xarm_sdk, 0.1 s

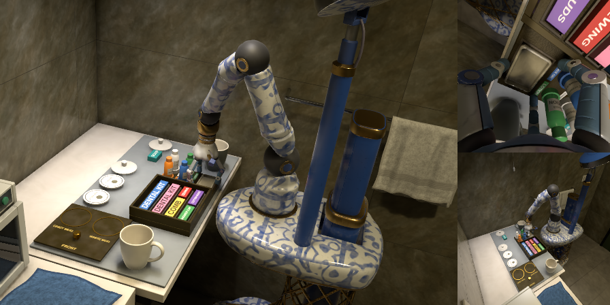R 332 -93 878, 0 0 -100, 100 4 0, 88, tips 0 -52 147, 44 27 147, -46 26 146. Base. Camera -69 1313 1798, 19 -85 -48, -95 -28 11
arm.set_servo_cartesian([331.6, -93.0, 877.6, -179.8, -0.2, 92.0])
arm.set_gripper_position(528)
arm.move_thumb(0.0, -52.2, 146.9)
arm.move_index(43.8, 26.5, 146.9)
arm.move_middle(-46.0, 26.5, 146.5)
base.move(0.0, 0.0, 0.0)

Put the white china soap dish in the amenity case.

arm.set_servo_cartesian([332.4, -90.5, 909.4, -179.8, -0.1, 92.2])
arm.set_gripper_position(471)
arm.move_thumb(0.0, -45.8, 146.9)
arm.move_index(40.3, 22.5, 146.8)
arm.move_middle(-39.1, 22.5, 147.0)
base.move(-0.1, 0.1, 0.0)
